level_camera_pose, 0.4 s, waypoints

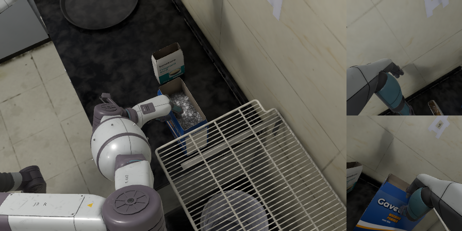R -92 1211 552, 36 92 13, 87 -38 32, 0, tips 21 44 152, 30 62 153, 6 66 154. L -93 933 864, 0 100 0, -89 0 -46, 119, tips 21 13 152, 30 -130 154, 6 -130 154. Camera 1411, -6 91 41, 100 7 0
R477803388536592513587462532000t500500500i500500500m500500500 L477733466500600500411500454119t500500500i500500500m500500500

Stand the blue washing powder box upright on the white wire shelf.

R476800390537592513586461532000t502522492i499489496m500494497
